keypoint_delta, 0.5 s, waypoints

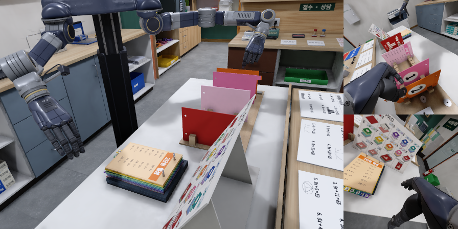R -312 374 547, 0 100 0, 77 0 -64, 96, tips 15 -12 123, 21 106 124, 4 106 125, -13 107 122, -28 104 102. L 333 381 1149, -25 96 12, 43 0 90, 4, tips 15 -33 124, 16 -60 125, 6 -43 74, -10 -40 66, -22 -39 60. Base. Camera 562, -3 48 87, 100 6 0

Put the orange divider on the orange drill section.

R500500500 L501531501499500504496500496t500500500i500500500m500500500r500500499l500500500 B500500500
